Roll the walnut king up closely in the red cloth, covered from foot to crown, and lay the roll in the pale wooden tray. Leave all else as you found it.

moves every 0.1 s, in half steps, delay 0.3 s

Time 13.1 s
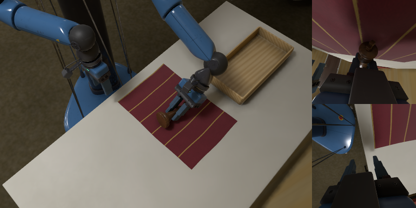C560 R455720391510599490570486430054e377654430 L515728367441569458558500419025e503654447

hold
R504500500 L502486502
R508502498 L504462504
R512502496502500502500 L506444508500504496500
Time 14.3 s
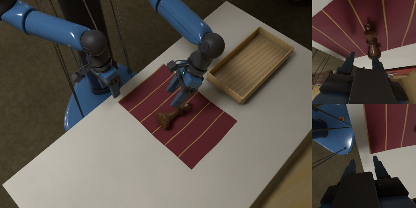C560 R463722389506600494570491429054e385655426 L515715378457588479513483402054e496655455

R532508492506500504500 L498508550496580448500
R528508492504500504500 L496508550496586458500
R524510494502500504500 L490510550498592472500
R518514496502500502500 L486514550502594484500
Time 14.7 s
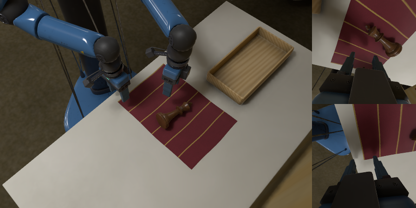C560 R470724387503600498570496429054e395655421 L514717390492599492448489415054e489655466

R512516496 L484516550506596494500
R506516498 L482518550510596500500
R502516500500500500500 L484518550510596502500
R500516500 L484516552510596500500
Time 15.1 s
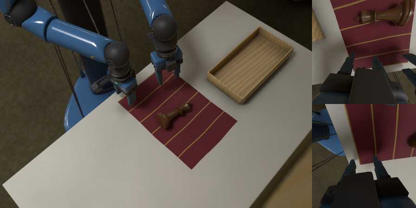C560 R475727386500600500570500429054e403654418 L512720401506599491404503470054e486653481

R500512500 L484516550510596500500
R498508500 L486522542508578500500
R500506500 L492536528506550500500
R500508500 L496538514504526500500
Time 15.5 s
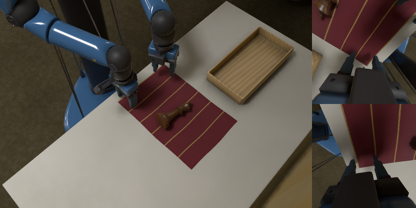C560 R476731385500600500570500429054e404654417 L509724412501600496410502543054e482651488

R500508500 L498532502502510500500
L500520500
R500502500
hold
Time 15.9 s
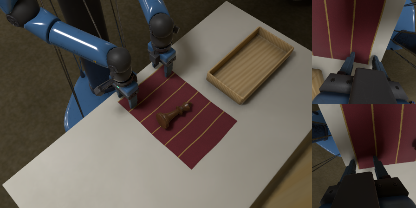C560 R476732385500600500570500429054e405654417 L507731417500600500429500571054e482650490

hold
R506502494502500500460 L506502494500500502460
R512502486502500500460 L512502488500500502460
R514502484500500502460 L516502484502498500460
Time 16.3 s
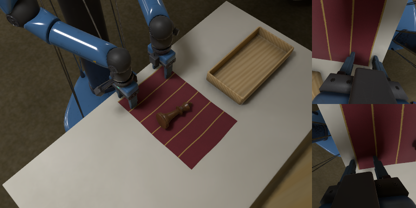C560 R476733385501600500570499429054e405654417 L507732417501600500430501571054e482650489

R514502484 L516502484
R512502488500500500490 L514502488500500500490
R510502492502500500490 L508502494500500500490
R504502496502500500493 L504502498502500502492
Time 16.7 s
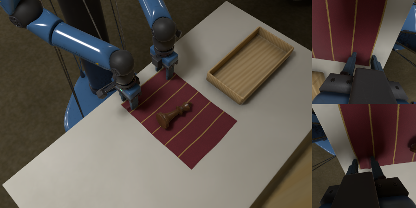C560 R478733383500600500570500429033e408653416 L510732414501600500430500571039e482651487

R500502498500500500493 L502502498502500502493
R500502500500500500493 L500502500500498500500
R500502500500500500490
R500502500500500500492
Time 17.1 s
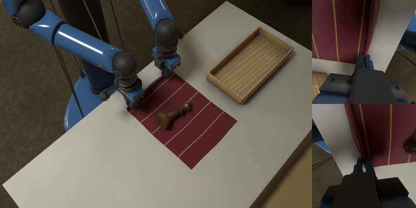C560 R480733381500600500570500429021e410653414 L511732413500600500430500571007e482652484

R500502500500500500493
R500502500500500500491
R500502500500500500493
hold
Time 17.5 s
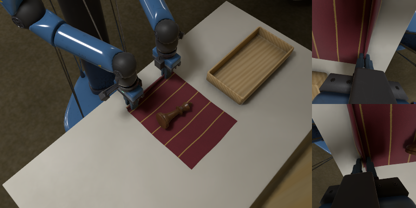C560 R480733381501600500570500429018e410653414 L511732413500600500429500571007e482652484

hold
hold
R500502500500500500490
hold
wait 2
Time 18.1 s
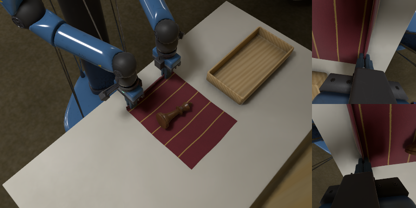C560 R480733381501600500570499429006e410653414 L511732413500600500429500571007e482652484

R508482488494502496500 L510484486496504496500
R516464474488506490500 L522466472488506490500
R524452466484510486500 L528456462484506488500
R526446462480510484500 L530452458482508486500
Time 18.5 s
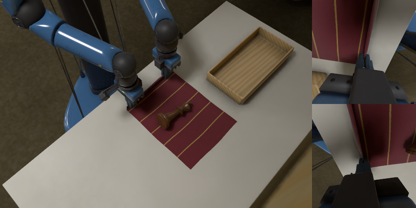C560 R480733381501600500570499429002e410653414 L511732413500600500429500571007e482652484

R532444456476510482500 L536452448480510482500
R536448450476512482500 L540456442478512482500
R542460440480512484500 L546466436480512484500
R546474434486510486500 L550476432484510486500
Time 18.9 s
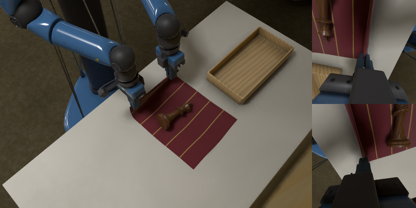C560 R485723374510599487565484426002e407653416 L517724405508599488434514574007e482652485

R546492434492506492500 L550488430490506490500
R544506438498504496500 L548498432494504494500
R538516446502502500500 L544508438500504498500
R532524456504502502500 L538516446
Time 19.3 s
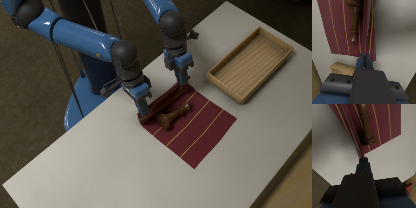C560 R494714361520594472556466424002e411653413 L527716391519594473444533576007e483653480

R524532466506500504500 L530526456504500502500
R518538474506500504500 L524532466506500504500
R512540484506500504500 L518538474508500506500
R508540490506500504500 L514540482508500506500
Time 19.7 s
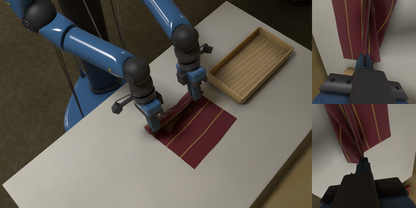C560 R502717349520594472554466423002e423647405 L537717377520594471446535577007e490655466

R502536496506500504500 L508538490506500504500
R498530500 L502532496506500502500
R498516502502500502500 L500518500
R498504502
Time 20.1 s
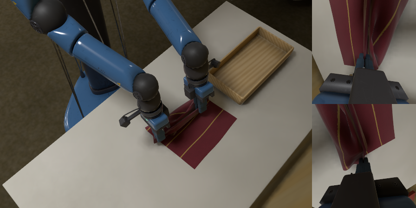C560 R506726345517596477555472421002e432641397 L541726371516596477445529579007e495655454

hold
hold
R500500500
R500500500500500500524 L500500500500500502519
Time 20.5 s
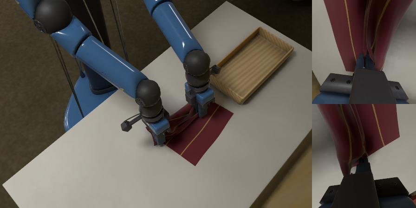C560 R505730345515597479555474421002e436638395 L541730370515597479445526579007e497655451

R500500500
hold
hold
hold
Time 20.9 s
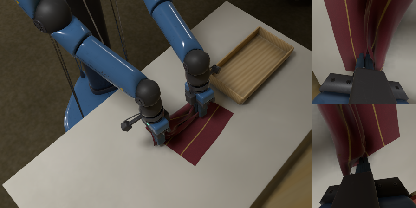C560 R505730345515597479555474421002e436638395 L541730370515597479445526579007e497655451

hold
R500498500 L500496500
R500488500 L500476500
R500478500 L498452502500498500500
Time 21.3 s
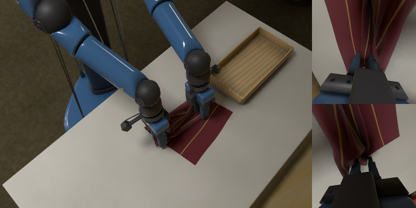C560 R505730345515597479555474421026e436638395 L541730370515597479445526579026e497655451

R500466500 L492436502496490502500
R498458500 L482436504494478506500
R494454500 L468460508490460512500
R486454500500498500500 L458488512484444518500
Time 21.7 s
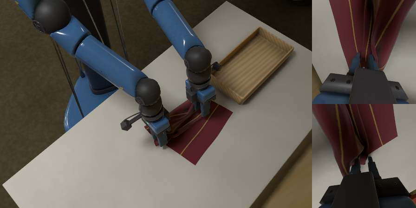C560 R506728345515597479555474421026e434639396 L541725370515597479444526579026e496655452

R466464496500494500500 L454502512482438520500
R448478494500490500500 L452504512482438518500
R436488492500490500500 L452504512482438518500
R434494492500490500500 L454504512482436520500
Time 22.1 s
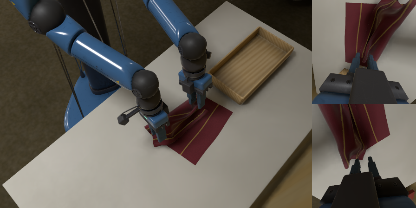C560 R504718345515597479556474421026e429643399 L535716372513596475422525557026e493655459

R436498494500490500500 L454504512482436520500
R442498494500490500500 L454504512482438520500
R450498494500490500500 L456504512482438520500
R460498494500492500500 L458504514484440518500
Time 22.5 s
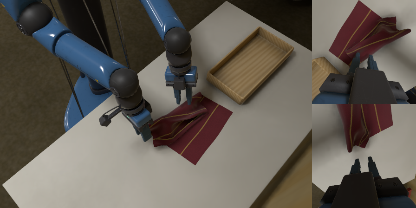C560 R491714343517597480562474426026e418649403 L524717375513594468402517510026e489655468

R470498496 L464502512486450514500
R480498498498498502500 L474502508488462512500
R492500498 L486500502494478508500
L496500500
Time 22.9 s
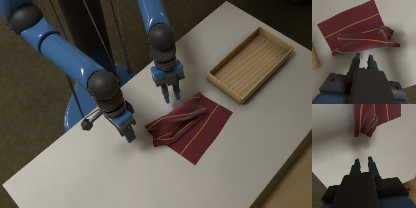C560 R480714342519597482567474431026e410652406 L514718377516591462407501463026e488654477

R500500500
hold
L500502500500500500540
L502514498500500500540
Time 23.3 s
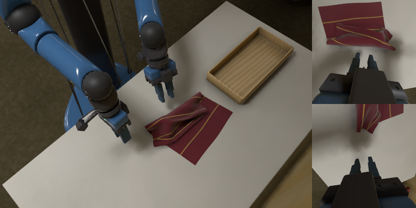C560 R477714341518596481568474431026e408652407 L511718378518590461416493446026e489653480

L504528494500500500540
L506534490500500500540
L508534490500498500540
L508534488500498500537
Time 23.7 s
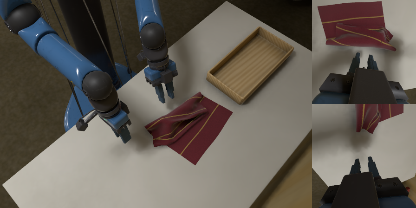C560 R477714342518596481568474431026e408652407 L511719378518590461416493447029e489654479

L510532484
L518514472498498502500
L524494462494494506500
L528478456492486510500
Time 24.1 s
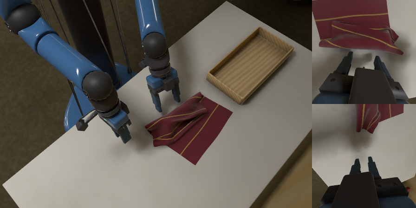C560 R477714341518597481568474431026e408652407 L513727376518590461416493446066e490654475

L532472458490480512500
L536474458490478510500
L540480456492476508500
L544484456496480504500
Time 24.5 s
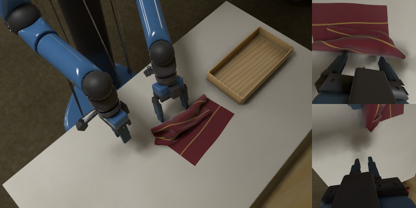C560 R477714342518596481568474431026e408652407 L518727368516590459420488441094e490655468

L546486460498484500500
L548488462500482500500
L550490464500478502500
L552496466502474500500
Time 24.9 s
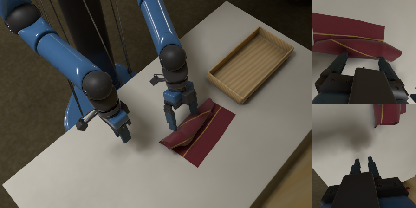C560 R477714342518596481568474431026e408652407 L526722358518588456432479430094e493655459

R500500500 L548500472504474498500
L516482492506486496500
L478464516508504494500
L446474538510518492500
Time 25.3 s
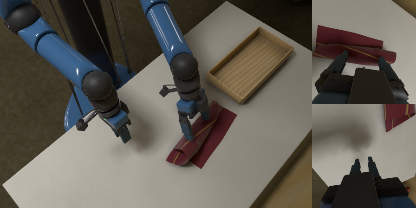C560 R477714342518596481568474431026e408652407 L537720350524588460444479420094e497654447

L428494550514526490500
L434504544512524492500
L456506530508516494500
L478504514
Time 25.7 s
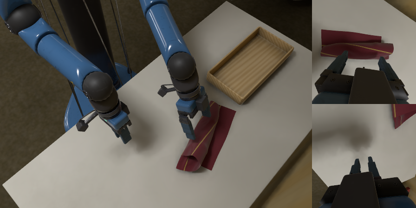C560 R477714341518597481568474431026e408652407 L535715352528589465443486419094e495655449

L494502502502502500500
hold
hold
L508518494500496500500
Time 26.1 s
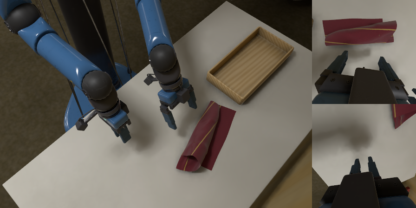C560 R477714342518596481568474431026e408652407 L524716359528590467433494426094e493655457

L516538486500494500500
L520548482500492500500
L522550480500492502500
L528540474498494502500
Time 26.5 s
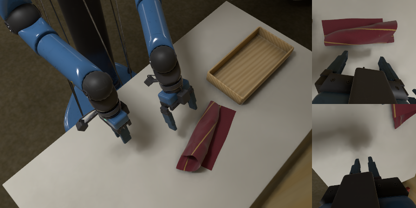C560 R477714341518597481568474431026e408652407 L525718359528590468434494425094e493655455

L536524470496494502500
L540494470492490504500
L540470470486484508500
L546468470484478508500
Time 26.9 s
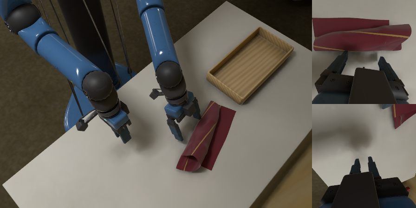C560 R477714341518597481568474431026e408652407 L530729354529591469438493422094e495654447

L552476470486476506500
L556480472492478504500
L558482474498482502500
L558486476498484500500
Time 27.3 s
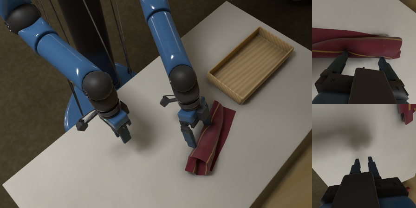C560 R477714342518596481568474431026e408652407 L540725347529589465448483416094e498653441

L558486480498482500500
L554480486500480500500
L544472490502482500500
L520460492502502498500
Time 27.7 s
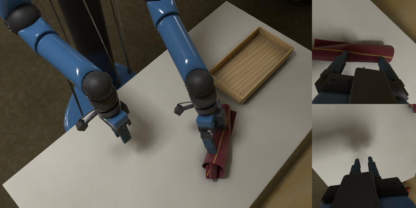C560 R477714341518597481568474431026e408652407 L552721341532588465462478410094e504650433

L502454494506526496500
L492470498510548494500
L488486496512566492500
L486496496514572490500
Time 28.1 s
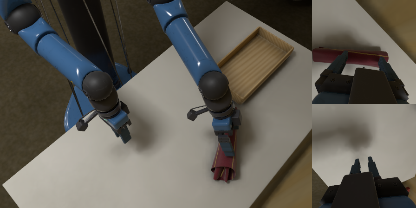C560 R477714341518597481568474431026e408652407 L561715338535588469469479407094e507648427

L488498496514572490500
L488498496514572492500
L488498496514572492500
L488498498512574490500
